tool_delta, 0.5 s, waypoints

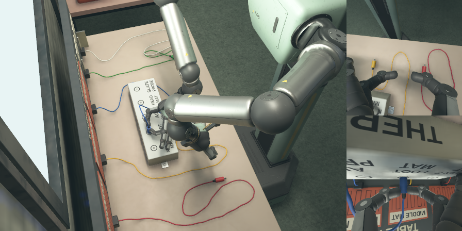R -105 1148 737, -71 56 -42, 53 3 -85, 10, tips 0 -16 129, 23 103 128, 0 12 131, -23 103 128. L 122 1076 628, 48 84 26, 34 9 -93, 25, tips 0 22 129, 23 -103 129, 0 -21 131, -23 -103 129. Base. Camera 1225, -1 82 57, 100 1 0

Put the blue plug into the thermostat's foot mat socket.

R502500501500500500503t500499500i500500500m500501501r500500500 L500500500500500500499t500500500i500500500m500500500r500500500 B500500500
